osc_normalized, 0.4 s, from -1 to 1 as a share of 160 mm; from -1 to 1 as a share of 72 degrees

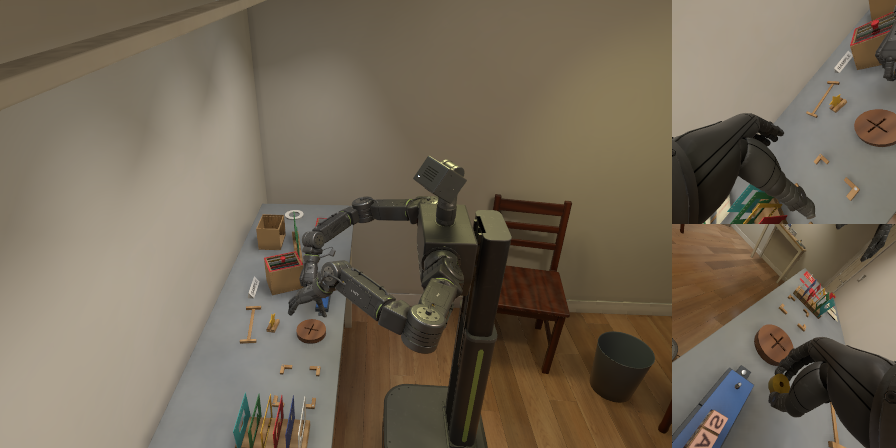R 521 -28 949, 2 0 -100, 5 100 0, 20, tips 12 23 104, 20 55 105, 5 56 105, -8 35 47, -18 35 43. L 481 291 1128, 0 0 -100, -98 20 0, 81, tips 13 10 103, 18 -89 104, 3 -90 105, -11 -90 102, -24 -88 86. Base. Camera 278 1374 2079, 9 -86 -50, -100 -9 -2

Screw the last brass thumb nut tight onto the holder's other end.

[-0.103, -0.031, -0.168, -0.003, 0.002, 0.020, 0.89, 0.001, 0.016, -0.006, 0.000, -0.015, -0.008, 0.001, -0.014, -0.008, 0.000, 0.000, 0.000, 0.000, 0.000, 0.000, -0.001, -0.002, 0.001, 0.000, 0.000, 0.000, -1.00, 0.000, 0.000, 0.000, 0.000, 0.000, 0.000, 0.000, 0.000, 0.000, 0.000, 0.000, 0.000, 0.000, 0.000, 0.000, 0.000, 0.000, 0.000]
